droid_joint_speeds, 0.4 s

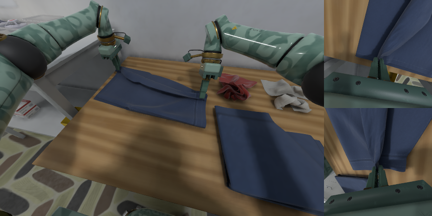R joints 121 6 -102 50 -110 134 -96, 613 -76 824, -41 -1 -91, 91 1 -41, 5. L joints 119 33 -92 46 -124 110 -112, 736 353 828, 9 1 -100, -100 0 -9, 4. Torso joints 104. Base. Head 12 50. Camera 262 16 1126, 63 13 -77, 21 -98 0

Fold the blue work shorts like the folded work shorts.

[-0.01, 0.08, 0.10, 0.17, -0.05, -0.21, 0.21, 0.66, -0.03, -0.11, 0.00, -0.21, 0.02, -0.04, -0.08, 0.60, 0.000, 0.000, 0.000, 0.000, 0.00, 0.00]
